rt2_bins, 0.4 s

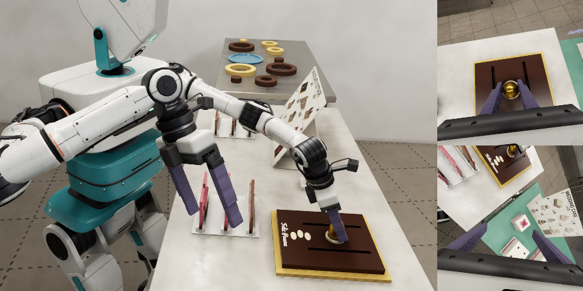R 508 -199 268, 40 4 -91, 88 -29 38, 128. L 682 163 52, 37 21 -91, 49 -87 -1, 42. Base. Camera 832 -705 736, -46 75 -47, 84 54 2

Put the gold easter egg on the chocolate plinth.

0 128 128 128 128 128 128 0 128 128 127 128 128 128 126 128 128 128
